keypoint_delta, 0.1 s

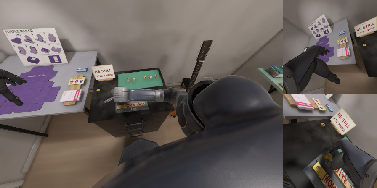R -162 578 325, 1 100 0, -52 0 86, 21, tips 15 30 124, 24 66 126, 5 64 126, -10 43 56, -22 42 51. L -470 302 207, 0 100 0, 51 0 -86, 96, tips 15 12 123, 21 -106 124, 4 -106 125, -13 -107 122, -28 -104 102. Base. Head -31 57. Camera 1444, 0 84 54, 100 0 0

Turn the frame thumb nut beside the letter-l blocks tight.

R501500500517500509479500491t500495500i500504500m500505500r500499501l500500502 L500500500 B500500500
